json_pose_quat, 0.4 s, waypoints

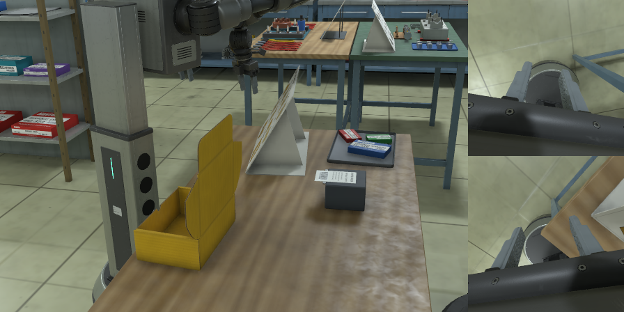R 414 -169 147, 17 -4 -99, -20 -98 0, 65. L 408 170 151, 21 0 -98, 0 -100 0, 40. Base. Camera -1290 -1482 726, 72 59 -37, 63 -78 -3
{"right": {"position": [0.414, -0.169, 0.147], "rotation": [0.009, 0.991, -0.102, 0.086], "gripper": 0.065}, "left": {"position": [0.408, 0.170, 0.151], "rotation": [0.001, -0.994, -0.001, -0.106], "gripper": 0.040}, "base": [0.000, 0.000, 0.000]}

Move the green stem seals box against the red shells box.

{"right": {"position": [0.514, -0.260, 0.201], "rotation": [0.018, 0.978, -0.192, 0.084]}, "left": {"position": [0.407, 0.170, 0.151]}}
